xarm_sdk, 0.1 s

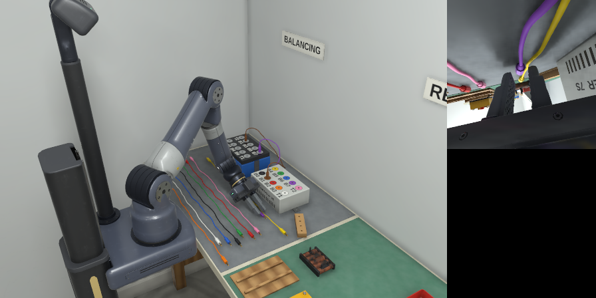R 462 -4 22, 19 -79 -58, 97 24 -1, 21. Base. Camera -210 -995 966, 41 77 -49, 87 -49 -4
arm.set_servo_cartesian([462.4, -3.7, 21.9, -179.3, 54.9, 104.4])
arm.set_gripper_position(159)
base.move(0.0, 0.0, 0.0)

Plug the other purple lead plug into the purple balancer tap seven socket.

arm.set_servo_cartesian([454.5, -6.8, 20.4, -179.5, 54.9, 104.4])
base.move(0.1, 0.0, 0.0)
